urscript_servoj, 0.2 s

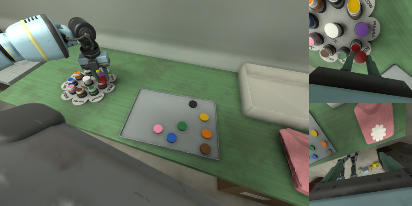R joints 146 65 -98 121 -69 100 -123, 394 -303 1083, 0 0 -100, 0 -100 0, 110. L joints 114 71 -90 96 -91 88 -118, 490 451 927, 0 0 -100, 59 -81 0, 36. Torso joints 417. Base. Head 25 52. Camera 177 32 1317, 56 26 -78, 42 -91 0
servoj([2.5441, 1.1351, -1.7181, 2.1200, -1.2073, 1.7368, -2.1425]) # right
rq_move(0) # right
servoj([1.9908, 1.2322, -1.5791, 1.6773, -1.5818, 1.5374, -2.0667]) # left
rq_move(172) # left
set_torso([0.417])
set_base([0.000, 0.000, 0.0000])
set_head([0.4352, 0.9019])

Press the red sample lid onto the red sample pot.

servoj([1.9774, 1.2471, -1.5761, 1.6365, -1.5886, 1.5288, -2.1223]) # left
rq_move(186) # left
